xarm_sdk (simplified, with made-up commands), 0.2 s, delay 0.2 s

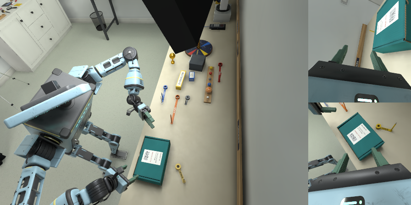R 526 -225 198, 27 59 -76, 91 -41 0, 69. L 554 75 170, 76 -64 -10, -14 0 -99, 70. Base. Camera 822 -385 1082, -26 54 -80, 96 25 -14
right.set_servo_cartesian([525.7, -224.6, 198.1, -179.9, -40.4, 65.7])
right.set_gripper_position(537)
left.set_servo_cartesian([554.3, 75.1, 170.3, -96.0, -5.1, -129.8])
left.set_gripper_position(537)
base.move(0.0, 0.0, 0.0)

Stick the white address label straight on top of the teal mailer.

finish()
